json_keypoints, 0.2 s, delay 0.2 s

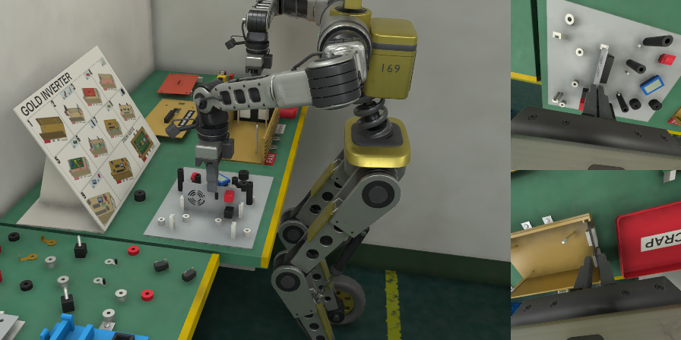R 287 -143 101, 0 0 -100, -5 -100 0, 14. L 316 381 72, 0 0 -100, -5 -100 0, 1. Base. Camera 104 1457 710, 10 -87 -48, -99 -13 3
{"right": {"points": [287.2, -142.7, 220.9, 288.0, -126.0, 100.9, 286.5, -159.7, 100.9]}, "left": {"points": [316.2, 380.8, 192.4, 315.5, 370.7, 72.4, 316.5, 391.7, 72.4]}, "base": [0.0, 0.0, 0.000]}

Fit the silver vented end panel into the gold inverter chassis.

{"right": {"points": [287.4, -142.3, 224.5, 288.2, -125.7, 104.5, 286.7, -159.4, 104.5]}, "left": {"points": [316.4, 380.8, 190.4, 315.6, 370.6, 70.4, 316.5, 390.6, 70.4]}, "base": [0.0, -0.1, 0.000]}
